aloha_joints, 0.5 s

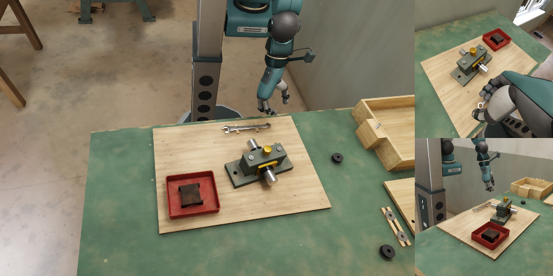R joints 89 19 129 15 70, 102 -443 138, 57 -5 -82, -75 -45 -49, 32, tips 15 23 124, 21 70 125, 5 70 125. Torso joints 694. Base. Camera -180 -971 725, 8 57 -82, 100 -4 7
[1.558, 0.323, 2.243, 0.258, 1.229, 0.33, 0.015, 0.023, 0.124, 0.021, 0.070, 0.125, 0.005, 0.070, 0.125, 0.694, 0.000, 0.000, 0.000]

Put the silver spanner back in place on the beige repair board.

[1.503, 0.269, 2.366, -0.072, 0.758, 0.33, 0.015, 0.023, 0.125, 0.021, 0.070, 0.125, 0.005, 0.071, 0.125, 0.694, 0.000, 0.000, 0.000]
